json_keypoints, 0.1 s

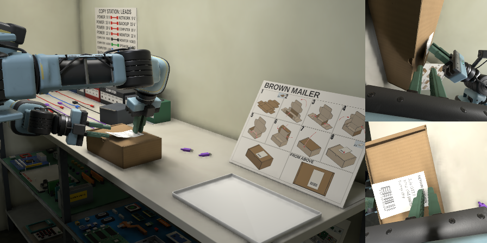R 592 -22 91, 0 35 -94, 100 -4 -1, 10. L 471 -10 103, 90 -36 -23, 25 -1 97, 16. Base. Camera -239 -1134 495, 66 70 -26, 73 -68 1
{"right": {"points": [591.4, -64.2, 203.0, 576.9, -21.8, 90.7, 606.7, -23.0, 90.4]}, "left": {"points": [362.6, 33.9, 131.2, 475.3, -9.9, 120.5, 466.3, -9.5, 85.5]}, "base": [0.0, 0.0, 0.000]}

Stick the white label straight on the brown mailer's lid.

{"right": {"points": [589.3, -64.9, 205.0, 568.9, -22.3, 92.7, 610.5, -23.9, 92.3]}, "left": {"points": [338.9, 52.9, 151.1, 452.2, 9.2, 141.3, 441.0, 9.6, 100.6]}, "base": [0.1, 0.1, 0.000]}
